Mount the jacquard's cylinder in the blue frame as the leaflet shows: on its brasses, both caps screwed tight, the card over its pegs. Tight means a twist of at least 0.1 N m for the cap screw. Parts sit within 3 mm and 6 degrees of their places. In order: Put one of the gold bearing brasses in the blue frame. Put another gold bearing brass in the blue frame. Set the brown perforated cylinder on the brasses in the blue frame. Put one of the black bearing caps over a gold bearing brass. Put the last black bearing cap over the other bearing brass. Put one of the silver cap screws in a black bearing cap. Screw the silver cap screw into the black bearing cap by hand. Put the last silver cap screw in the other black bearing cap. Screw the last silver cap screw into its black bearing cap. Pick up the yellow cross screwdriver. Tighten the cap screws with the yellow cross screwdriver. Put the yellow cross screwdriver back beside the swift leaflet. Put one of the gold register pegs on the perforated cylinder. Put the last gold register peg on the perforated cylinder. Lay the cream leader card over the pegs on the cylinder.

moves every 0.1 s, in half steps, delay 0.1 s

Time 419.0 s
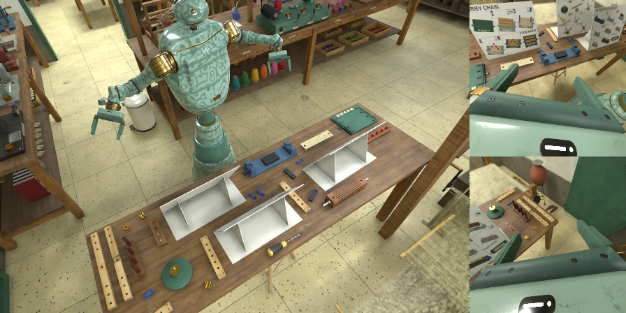C548 R337719488477552418403478513110e347724597 L561736632506549413401511500110e499714721

hold
R515512494504498495500 L490512487501512490500
R539530484509498488500 L476534467505532476500
R566546473513496483500 L464556449508550463500
R584554465517492478500e486514448 L456568440511562455500
R593554464520490479500e484512437 L452570445510568450500
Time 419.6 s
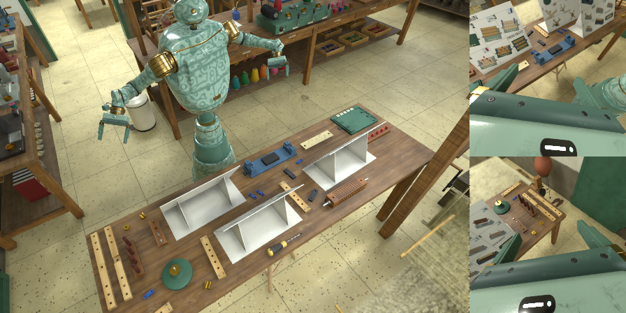C548 R346726484484559421401486509110e345724593 L555744625493552415408529526110e503718718

R598548466518488480500e483508431 L452566454506570448500e543530463
R602540468518486483500e484504428 L456562463505570449500e539528463
R604534472516486484500e488504424 L457560470503570450500e536526463
R607528473515484486500e490500420 L463556476501572451500e534522464
R609522473515484486500e495498415 L467554482500572452500e530522464
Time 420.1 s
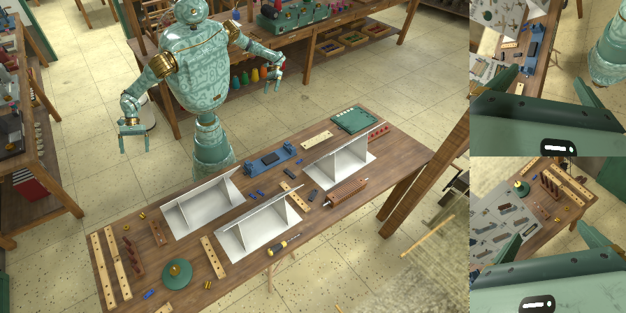C548 R372737476503572431400502497110e342727575 L543761613470565430462559571110e514725709

R610516478514482487500e498496413 L475548489498572453500e526518466
R612510481512480488500e502494413 L478546494498572453500e523518468
R612506486509480492500 L485542497496572454500e521516469
R613502487509478492500 L491536501494574455500e517514469
R613498492508478493500 L498532501493574456500e518512471
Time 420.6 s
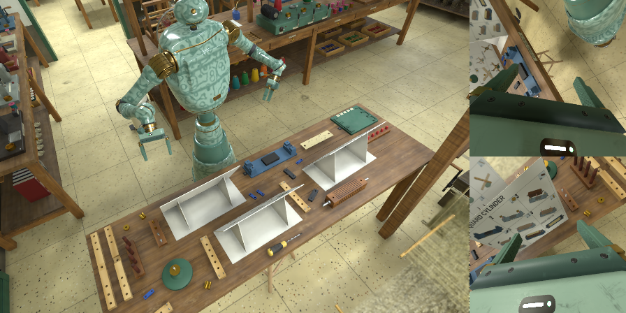C548 R401741470520578441402511482110e342726552 L538773611461578451538562569110e521730700

R614494496508478493500 L504526502493574456500e517510474
R614492501507476496500 L509520504494574457500e517510474
R613490503508476498500 L515514503492576458500e515508475
R612490509507476500500 L522510501493576460500e516506477
R611490516505474501463 L527504498493576460500e516504477
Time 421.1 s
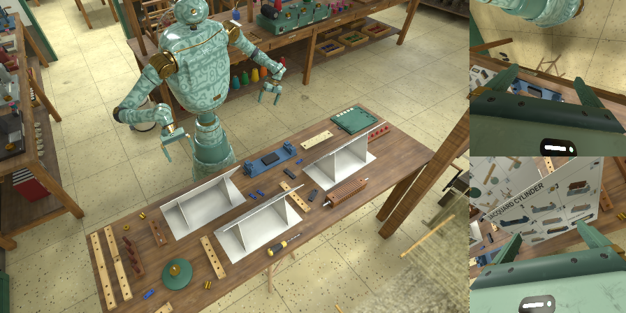C548 R431740470533581452408515464110e348718527 L540779611467590470590539518110e525733693

R607490521503476505500 L530498496491574461500e516504477
R605490525502476508500 L534492494492574463500e516502479
R600492525503476512473 L536484491492576463500e517500478
R598496529501476518500 L540476486494576462500e519498477
R581498527499480519500 L543470482496578461500e523498475
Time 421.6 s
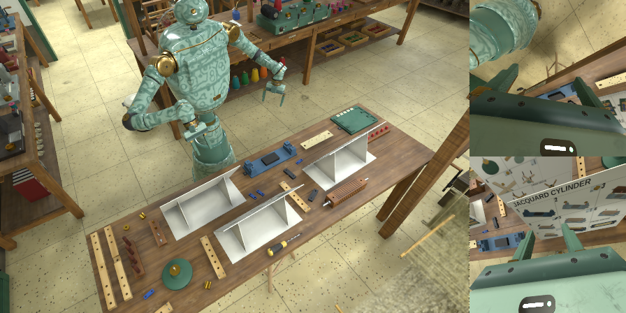C548 R457738475534586461416508446054e367714507 L549777610484597480587505452110e529734687

R553498520499486514500 L545464478497576463500e524496474
R528498512498492508500 L546456476497576463500e524494474
R510498506 L544448472497578460500e524492474
L545442469499578459463e525490472
L547434466504576459500e529486469
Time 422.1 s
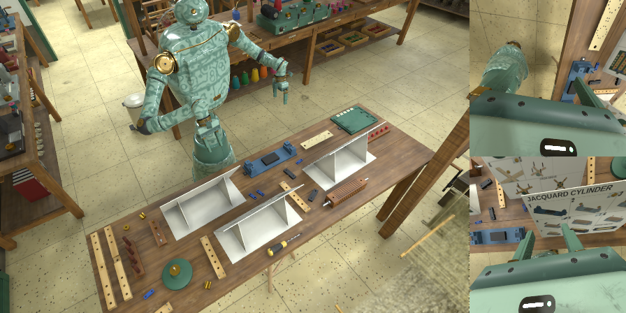C548 R467738479528588462421499439054e385718502 L560766603505598482532481407110e535732680

L548426463505574458460e531484466
L547422461507574457479e531482466
L543420463509572456500e529482467
L540418465510566457500e528480468
L532430472509554464500e522484474
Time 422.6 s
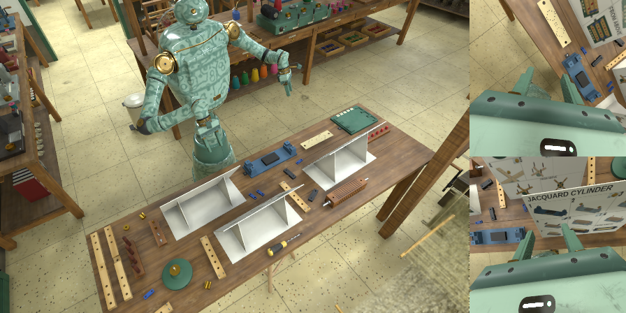C548 R467738479528588462421500439054e384718502 L573747593529593476461489409054e543728672

L521452481506536475500
L510474489504520486500
hold
hold
hold
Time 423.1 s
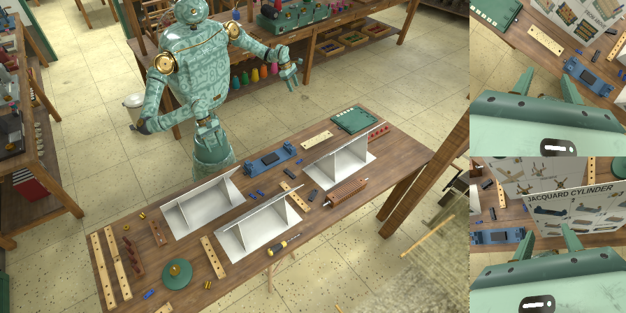C548 R467738479529588462421500439054e384718502 L577738590537588472440500420054e547725667

hold
L500498500
Re503504494 Le506504499
R500498500e504508491 Le511508498
Re505510488 Le515508498
Re506508487 L500496500e517506497
R500498500e507512484 Le520508498
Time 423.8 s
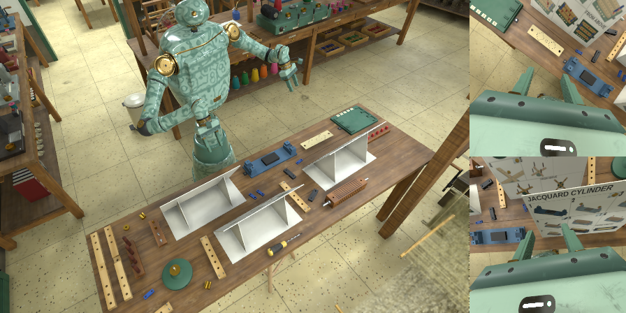C548 R467738479529588462421500439054e385719501 L577738590538588472440500420054e549726667

Re509512483 Le522508499
Re508512482 Le524506498
Re510512481 Le526506497
R500498500e508512479 Le527504498
Re508512479 L498498501e527504498
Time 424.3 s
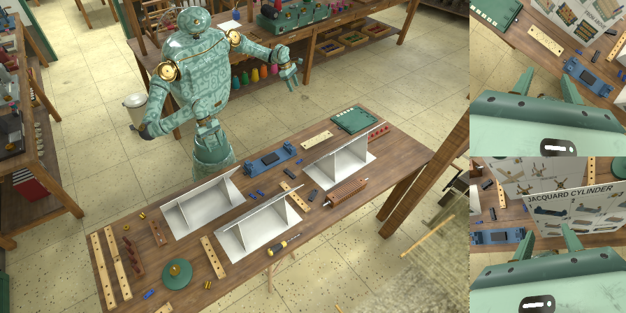C548 R467738479529588462421500439054e387722496 L577738590538588472440500420054e555728666

Re510510481 Le527502498
Re510510481 Le524502498
R500498500e510510481 Le522502499
Re508508482 Le521502497
Re508508482 L498498501498500501500e521502497
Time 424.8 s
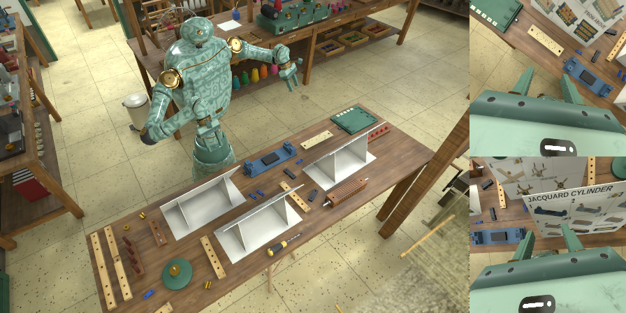C548 R467738479529588462421500439054e389725491 L577738590538588472440501420054e561729666

R500500500502502499500e508508482 Le521502497
Re511510482 Le520504495
Re508508486 Le516504495
Re507506489 L500500500e513502495
Re506506490 Le510502497
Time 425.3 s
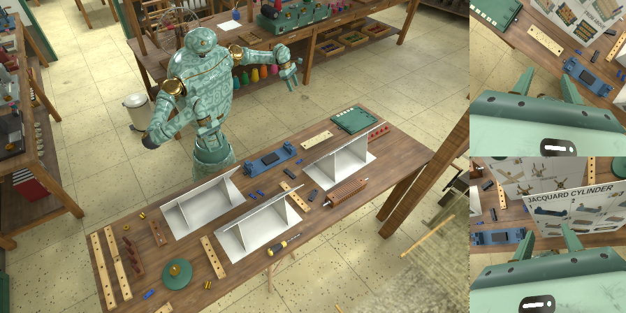C548 R467738479529588462420500440054e391727487 L577738590538588472440500420054e566730665

Re505506493 Le510504497
R499500498 L500500500
R499502498e502504496 Le503502498
hold
hold
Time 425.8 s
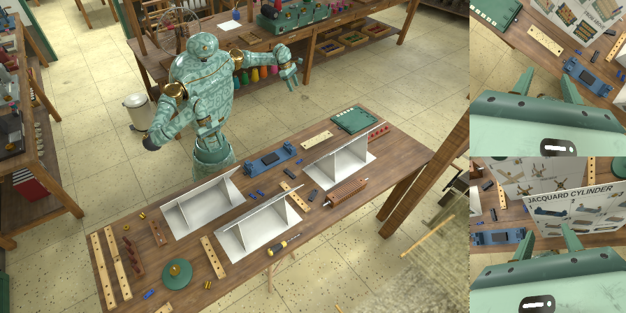C548 R467738479529588462420500440054e392728485 L577738590538588472440500420054e568730664

hold
hold
hold
B501499498
B503498493
B505496487
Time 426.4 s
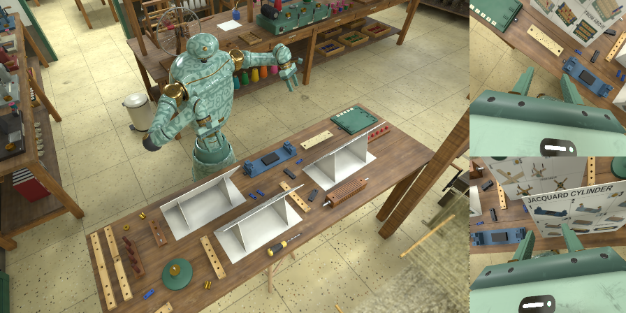C548 R467738479529588462420500440054e392729485 L577738589538588472440500420054e568730664

B507495481
B509493476
B512491470
B514489464
L499500498 B515487459
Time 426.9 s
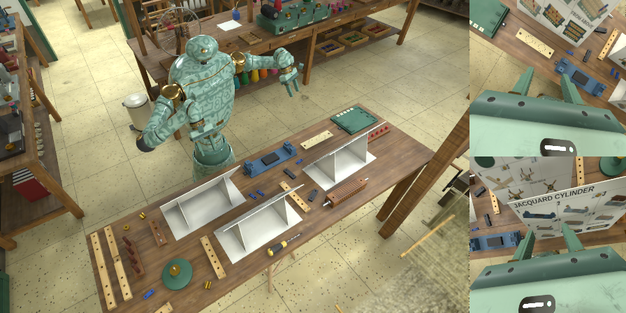C548 R457738472526588460416500446054e383729483 L575738575535588469434500425054e572730649

B517486454
B519485450
B521483445
B523481441
B524480437
